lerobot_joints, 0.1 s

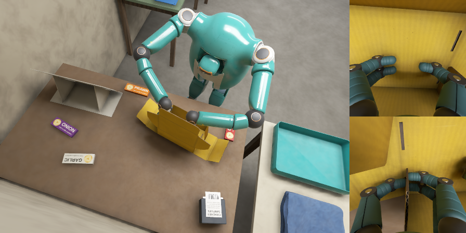R joints 88 36 -86 84 77 -69 -25, 511 -62 7, 11 2 -99, -8 100 1, 0, tips 0 -10 128, 12 6 131, -12 5 129. L joints 77 40 -74 92 71 -80 -17, 474 93 0, 4 1 -100, -8 100 0, 42, tips 0 30 128, 12 -29 128, -12 -29 129. Torso joints 464. Base. Camera 948 247 1146, -42 -22 -88, -56 83 5
{"right_j1.pos": 87.6, "right_j2.pos": 36.5, "right_j3.pos": -85.9, "right_j4.pos": 84.5, "right_j5.pos": 77.0, "right_j6.pos": -69.0, "right_j7.pos": -24.9, "right_grip.pos": 0, "right_thumb_x.pos": 0.0, "right_thumb_y.pos": -10.3, "right_thumb_z.pos": 128.4, "right_index_x.pos": 11.5, "right_index_y.pos": 6.4, "right_index_z.pos": 130.5, "right_middle_x.pos": -11.5, "right_middle_y.pos": 4.5, "right_middle_z.pos": 128.9, "left_j1.pos": 76.8, "left_j2.pos": 40.2, "left_j3.pos": -73.7, "left_j4.pos": 91.9, "left_j5.pos": 70.7, "left_j6.pos": -79.8, "left_j7.pos": -17.2, "left_grip.pos": 33, "left_thumb_x.pos": 0.0, "left_thumb_y.pos": 29.6, "left_thumb_z.pos": 127.8, "left_index_x.pos": 11.5, "left_index_y.pos": -28.9, "left_index_z.pos": 128.0, "left_middle_x.pos": -11.5, "left_middle_y.pos": -29.4, "left_middle_z.pos": 128.7, "t1.pos": 463.7, "forward.pos": 0.0, "left.pos": 0.0, "turn_left.pos": 0.0}

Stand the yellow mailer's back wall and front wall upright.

{"right_j1.pos": 87.0, "right_j2.pos": 35.4, "right_j3.pos": -86.2, "right_j4.pos": 82.8, "right_j5.pos": 77.1, "right_j6.pos": -68.5, "right_j7.pos": -26.2, "right_grip.pos": 0, "right_thumb_x.pos": 0.0, "right_thumb_y.pos": 1.0, "right_thumb_z.pos": 121.8, "right_index_x.pos": 11.5, "right_index_y.pos": -4.8, "right_index_z.pos": 122.8, "right_middle_x.pos": -11.5, "right_middle_y.pos": -3.9, "right_middle_z.pos": 124.9, "left_j1.pos": 76.5, "left_j2.pos": 40.0, "left_j3.pos": -74.1, "left_j4.pos": 91.1, "left_j5.pos": 70.2, "left_j6.pos": -79.6, "left_j7.pos": -17.2, "left_grip.pos": 36, "left_thumb_x.pos": 0.0, "left_thumb_y.pos": 31.8, "left_thumb_z.pos": 129.8, "left_index_x.pos": 11.5, "left_index_y.pos": -31.0, "left_index_z.pos": 130.9, "left_middle_x.pos": -11.5, "left_middle_y.pos": -31.1, "left_middle_z.pos": 130.7, "t1.pos": 462.3, "forward.pos": 0.0, "left.pos": 0.1, "turn_left.pos": 0.0}
